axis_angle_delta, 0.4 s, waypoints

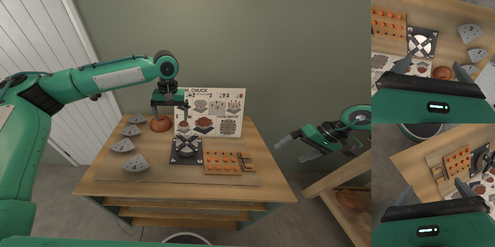R 439 -399 196, 6 39 -92, 19 90 40, 110. L 539 76 279, 0 0 -100, 0 100 0, 110. Base. Camera 139 1 605, 75 3 -66, 3 -100 0

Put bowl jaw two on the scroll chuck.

right position: 2.6 15.4 -2.7; rotation: -0.06 -0.12 0.99 24.6
left position: 0.0 0.0 0.0; rotation: -0.73 -0.68 0.03 0.1
base: 0.0 0.0 0.0
